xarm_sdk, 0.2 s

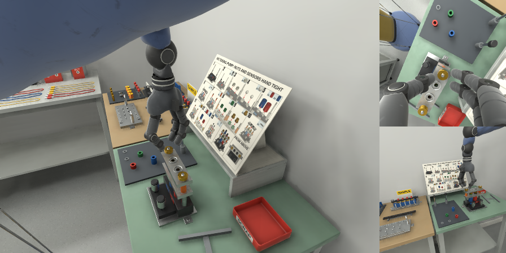R 608 -241 1042, 0 1 -100, 100 6 0, 32, tips 0 -28 177, 15 27 178, -15 26 178. Camera 284 -696 1435, 57 63 -53, 73 -68 -2
arm.set_servo_cartesian([607.6, -241.2, 1041.8, -179.8, -0.7, 93.5])
arm.set_gripper_position(179)
arm.move_thumb(0.0, -28.0, 176.7)
arm.move_index(15.2, 26.8, 178.2)
arm.move_middle(-15.2, 26.4, 178.0)

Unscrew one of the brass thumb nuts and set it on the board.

arm.set_servo_cartesian([607.4, -240.6, 1026.1, -179.7, -0.7, 93.6])
arm.set_gripper_position(124)
arm.move_thumb(0.0, -23.6, 176.7)
arm.move_index(15.2, 21.9, 178.2)
arm.move_middle(-15.2, 21.9, 178.0)
